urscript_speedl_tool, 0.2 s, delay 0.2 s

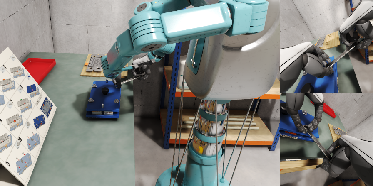R 27 571 1146, 0 100 1, -80 0 61, 0, tips 17 40 106, 20 50 107, 7 45 63. L -69 560 1082, 23 92 31, 41 20 -89, 15, tips 15 -33 124, 24 -62 125, 6 -63 125. Base. Camera 635, 2 49 87, 100 -5 0

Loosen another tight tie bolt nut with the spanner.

speedl(in_tool([-0.015, 0.033, 0.039, 0.02, 0.01, -0.25]), a=5) # right
rq_move(255) # right
set_thumb([0.000, 0.000, 0.000]) # right
set_index([0.000, 0.000, 0.000]) # right
set_middle([0.000, 0.000, 0.000]) # right
speedl(in_tool([-0.001, -0.008, 0.005, 0.01, -0.35, -0.23]), a=5) # left
rq_move(215) # left
set_thumb([-0.001, 0.007, -0.004]) # left
set_index([0.000, 0.000, 0.000]) # left
set_middle([0.000, 0.000, 0.000]) # left
set_base([0.000, 0.000, 0.00])
